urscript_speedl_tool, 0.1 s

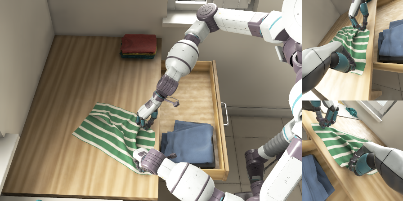R -5 1483 1184, 1 100 0, -90 1 -43, 0, tips 25 54 151, 34 68 154, 7 66 152. L -21 1482 927, 1 100 0, 54 -1 -84, 0, tips 20 -55 153, 29 -65 155, 6 -61 154. Base. Camera 1618, 1 74 67, 100 -1 0

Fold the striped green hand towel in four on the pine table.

speedl(in_tool([-0.003, -0.002, -0.035, 0.00, 0.00, 0.00]), a=5) # right
rq_move(255) # right
set_thumb([0.000, 0.000, 0.000]) # right
set_index([0.000, 0.000, 0.000]) # right
set_middle([0.000, 0.000, 0.000]) # right
speedl(in_tool([0.000, 0.000, -0.022, 0.00, 0.00, 0.00]), a=5) # left
rq_move(254) # left
set_thumb([0.000, 0.000, 0.000]) # left
set_index([0.000, 0.000, 0.000]) # left
set_middle([0.000, 0.000, 0.000]) # left
set_base([0.000, 0.000, 0.00])
